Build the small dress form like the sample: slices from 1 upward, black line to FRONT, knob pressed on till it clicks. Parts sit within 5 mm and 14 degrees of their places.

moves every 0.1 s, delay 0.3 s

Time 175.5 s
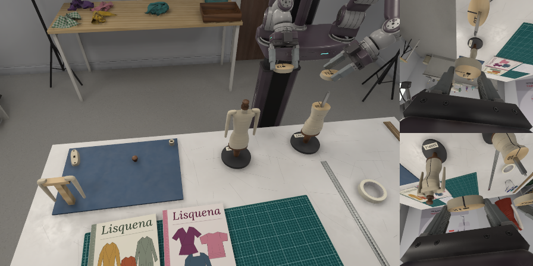C547 R581639468507574433599501511079e588552559 L622638461432574497511507401055e673568524

hold
hold
hold
hold
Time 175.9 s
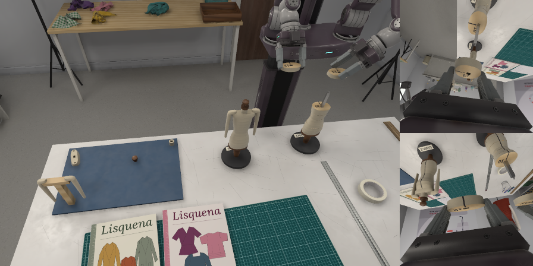C547 R588639470507574433599501511079e594552561 L629638463432574497512507401055e679568526

hold
hold
L501506501
L499514500
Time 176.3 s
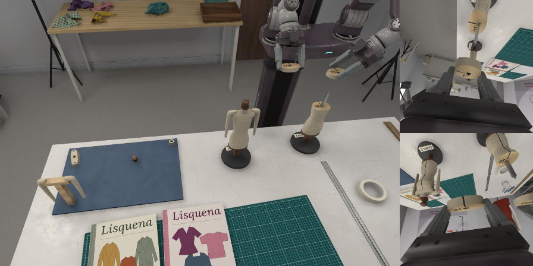C547 R587639469507574433599500511079e594552561 L628638462433574497512507401055e679568526

L499523500
L499527500
L500524501500499500500
L500517501
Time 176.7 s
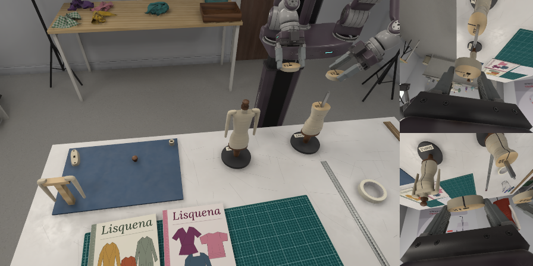C547 R587639469507574433599501511079e594552561 L628641462433574497512507401055e679569525

L500509502
L500504502
L501501501
L501500501
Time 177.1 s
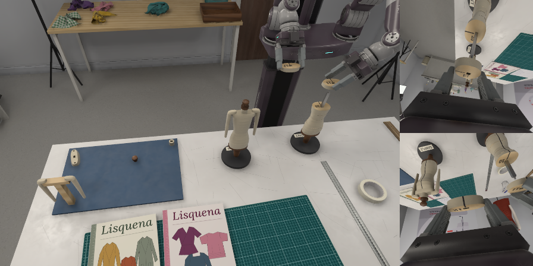C547 R587639469507574433599500511079e594552561 L627651462433574497513507401055e678572522

hold
hold
L500501501
L499504501500500499500
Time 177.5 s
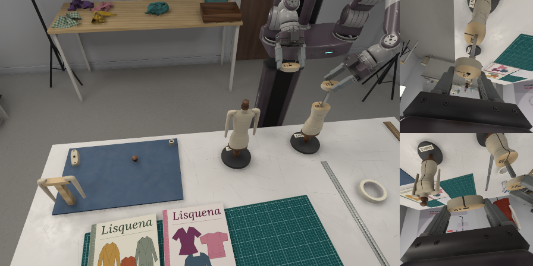C547 R587639469507574433599500511079e594552561 L627652462433574496513507401055e678573521

L499507501
L500508501
L501508501
L501509501
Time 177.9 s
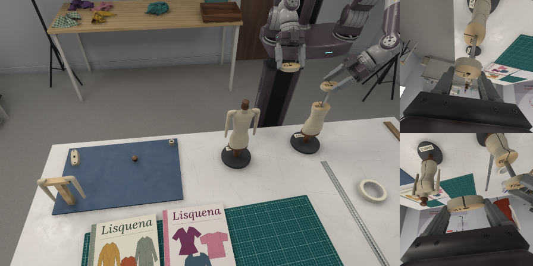C547 R587639469507574433599501511079e594552561 L627654462433574497513507401055e677573521

L501511502
L501514502
L501524501
L501533501
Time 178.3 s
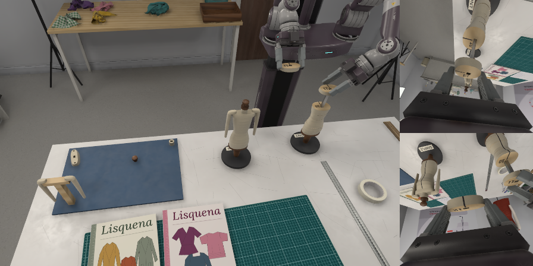C547 R587639469507574433599500511079e594552561 L627658462433574497513507401055e677575519

L500535501
L500531501
L501523502
L501513502
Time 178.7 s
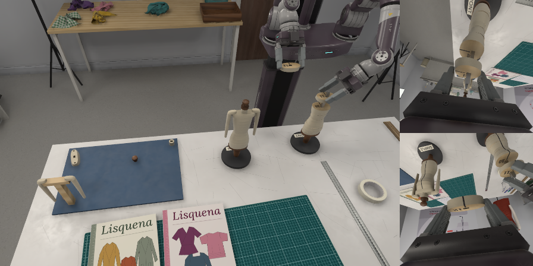C547 R587639469507574433599500511079e594552561 L627669462433574497513507401055e676580515

hold
hold
L501500502
hold
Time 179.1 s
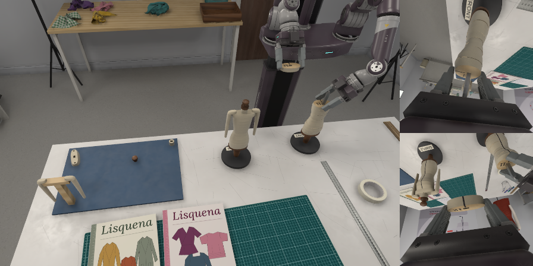C547 R587639469507574433599500511079e594552561 L627678462433574496513507401055e675585511

R501499501500500500490 L501500501500500500514
hold
hold
hold
L501498502
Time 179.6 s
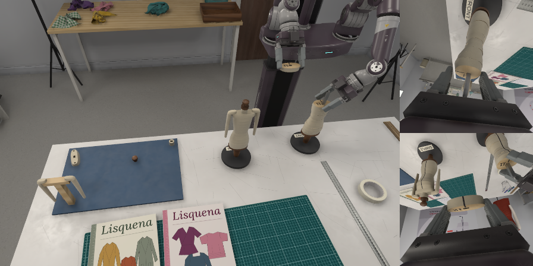C547 R587639469507574433599500511078e594552561 L627678462433574496513507401069e675586511

L508493503
L517488503
L526482504
L533481505
L541486506
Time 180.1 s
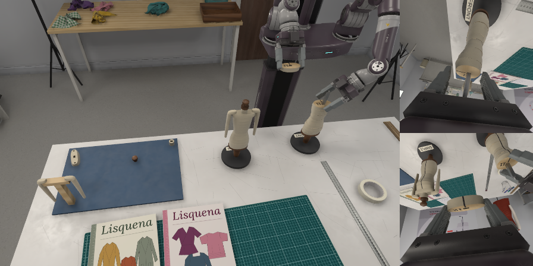C547 R587639469507574433599500511078e594552561 L629676462433574496513507401069e676585512

L549493506
L556498507
L559500508501501500500
L557501509
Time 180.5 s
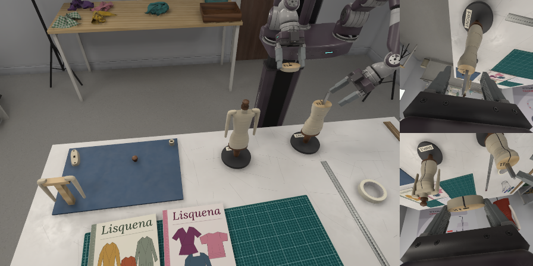C547 R587639469507574433599500512078e594552561 L643670464433574496513506401069e684579515

L552501508
L540501507
L526501505499500500500
L513500503
